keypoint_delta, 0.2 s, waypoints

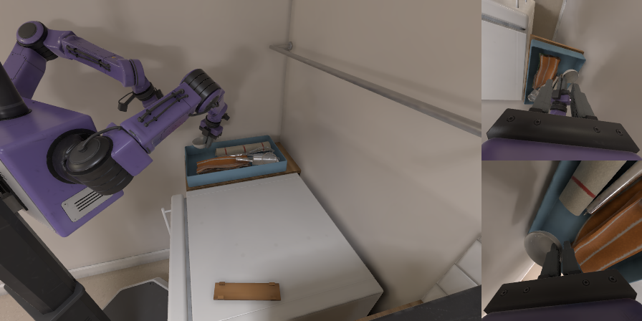R -174 534 921, -31 93 18, 81 36 -46, 11. L -295 345 784, 21 91 36, -40 -25 88, 36. Base. Camera 644, -1 57 82, 100 2 0

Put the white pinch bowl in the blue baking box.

R498519513501503488491498498 L500500500500500500499500500 B500500501
